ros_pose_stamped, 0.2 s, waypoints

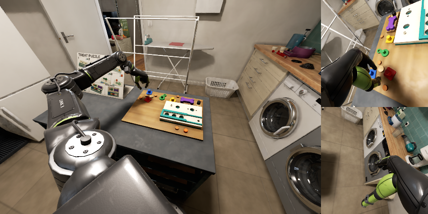R 385 -304 345, 0 0 -100, 100 0 0, 96, tips 15 -12 123, 21 106 124, 4 106 125, -13 107 122, -28 104 102. L 438 580 127, 3 0 -100, -94 35 -3, 11, tips 16 -28 123, 16 -63 124, 6 -43 72, -10 -40 65, -21 -39 58. Base. Head 45 42. Camera 79 61 507, 53 52 -67, 71 -71 0
right_pose: {position: {x: 0.3845, y: -0.3040, z: 0.3454}, orientation: {x: -0.707, y: -0.707, z: 0.000, w: 0.000}}
right_gripper: {position: 0.0960}
right_thumb: {thumb_x: 0.0149, thumb_y: -0.0120, thumb_z: 0.1231}
right_index: {index_x: 0.0211, index_y: 0.1056, index_z: 0.1242}
right_middle: {middle_x: 0.0039, middle_y: 0.1063, middle_z: 0.1253}
right_ring: {ring_x: -0.0126, ring_y: 0.1067, ring_z: 0.1216}
right_little: {little_x: -0.0282, little_y: 0.1044, little_z: 0.1022}
left_pose: {position: {x: 0.4381, y: 0.5802, z: 0.1265}, orientation: {x: -0.569, y: 0.822, z: -0.010, w: 0.011}}
left_gripper: {position: 0.0106}
left_thumb: {thumb_x: 0.0155, thumb_y: -0.0277, thumb_z: 0.1230}
left_index: {index_x: 0.0159, index_y: -0.0632, index_z: 0.1236}
left_middle: {middle_x: 0.0063, middle_y: -0.0433, middle_z: 0.0723}
left_ring: {ring_x: -0.0099, ring_y: -0.0402, ring_z: 0.0646}
left_little: {little_x: -0.0214, little_y: -0.0394, little_z: 0.0583}
base: {forward: 0.0000, left: 0.0000, turn_left: 0.000}
head: {pan: 0.785, tilt: 0.733}

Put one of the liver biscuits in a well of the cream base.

right_pose: {position: {x: 0.3844, y: -0.3041, z: 0.3454}, orientation: {x: -0.707, y: -0.707, z: 0.000, w: 0.001}}
left_pose: {position: {x: 0.4310, y: 0.6014, z: 0.1165}, orientation: {x: -0.567, y: 0.824, z: -0.010, w: 0.010}}
left_gripper: {position: 0.0212}
left_thumb: {thumb_x: 0.0153, thumb_y: -0.0208, thumb_z: 0.1246}
left_index: {index_x: 0.0154, index_y: -0.0724, index_z: 0.1252}
left_middle: {middle_x: 0.0062, middle_y: -0.0438, middle_z: 0.0740}
left_ring: {ring_x: -0.0096, ring_y: -0.0402, ring_z: 0.0659}
left_little: {little_x: -0.0208, little_y: -0.0390, little_z: 0.0595}
base: {forward: -0.0003, left: 0.0002, turn_left: -0.001}
head: {pan: 0.783, tilt: 0.733}
